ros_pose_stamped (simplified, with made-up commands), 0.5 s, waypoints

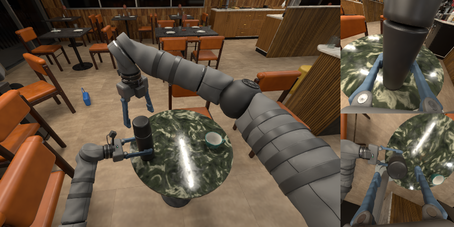R 502 157 298, 0 0 -100, 79 -62 0, 104. L 504 153 98, 45 -85 -26, -88 -47 0, 75. Camera 103 6 683, 74 5 -67, 7 -100 0
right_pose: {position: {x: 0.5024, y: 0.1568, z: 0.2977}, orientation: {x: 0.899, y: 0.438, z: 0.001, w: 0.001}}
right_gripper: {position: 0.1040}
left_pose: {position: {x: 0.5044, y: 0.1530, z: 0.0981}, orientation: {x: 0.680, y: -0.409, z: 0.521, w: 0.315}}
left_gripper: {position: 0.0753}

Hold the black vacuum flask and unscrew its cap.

right_pose: {position: {x: 0.5025, y: 0.1568, z: 0.2370}, orientation: {x: 0.930, y: 0.368, z: 0.000, w: 0.001}}
left_pose: {position: {x: 0.5044, y: 0.1522, z: 0.0981}, orientation: {x: 0.679, y: -0.410, z: 0.521, w: 0.316}}
left_gripper: {position: 0.0658}
